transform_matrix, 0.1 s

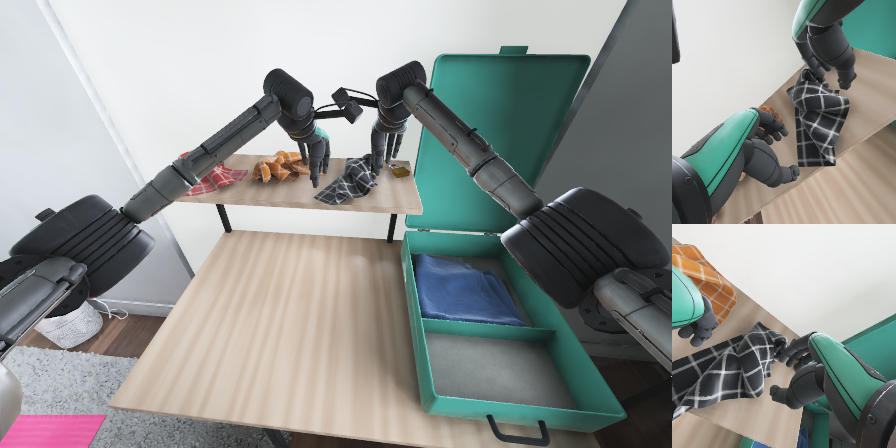R 685 -29 395, 1 0 -100, 100 2 1, 39, tips 15 20 124, 21 74 126, 4 75 125, -13 75 122, -28 78 109. L 632 107 388, 1 0 -100, -100 9 -1, 49, tips 15 -15 124, 21 -79 125, 4 -79 125, -13 -79 122, -28 -81 109. Base. Head 6 37. Camera 99 9 675, 77 8 -63, 11 -99 0
right matrix: -0.018 1.000 0.007 0.685 1.000 0.018 0.001 -0.029 0.001 0.007 -1.000 0.395; gripper: 0.039; thumb: 0.015 0.020 0.124; index: 0.021 0.074 0.126; middle: 0.004 0.075 0.125; ring: -0.013 0.075 0.122; little: -0.028 0.078 0.109
left matrix: -0.089 -0.996 0.009 0.632 -0.996 0.089 0.002 0.107 -0.003 -0.009 -1.000 0.388; gripper: 0.049; thumb: 0.015 -0.015 0.124; index: 0.021 -0.079 0.125; middle: 0.004 -0.079 0.125; ring: -0.013 -0.079 0.122; little: -0.028 -0.081 0.109
base: 0.000 0.000 0.000
head: 0.107 0.653

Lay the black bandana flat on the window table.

right matrix: -0.014 1.000 0.006 0.688 1.000 0.014 0.002 -0.026 0.002 0.006 -1.000 0.392; gripper: 0.040; thumb: 0.015 0.019 0.124; little: -0.028 0.077 0.109
left matrix: -0.091 -0.996 0.008 0.634 -0.996 0.091 0.001 0.105 -0.001 -0.007 -1.000 0.385; gripper: 0.050; index: 0.021 -0.078 0.125
head: 0.108 0.655
